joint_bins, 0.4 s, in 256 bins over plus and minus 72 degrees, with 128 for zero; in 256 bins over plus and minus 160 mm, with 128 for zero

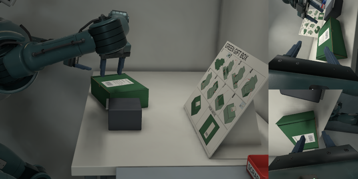R joints 113 40 -100 107 -64 74 -27, 423 -84 147, 0 30 -95, -100 -3 0, 58. L joints 52 80 -65 136 -42 3 37, 411 126 157, 54 -84 -11, -17 1 -98, 78. Torso joints 249. Base. Camera -55 -1264 487, 42 86 -30, 90 -43 2

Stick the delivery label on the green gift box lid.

130 136 128 131 130 133 124 186 96 131 166 125 142 141 117 186 127 128 128 128
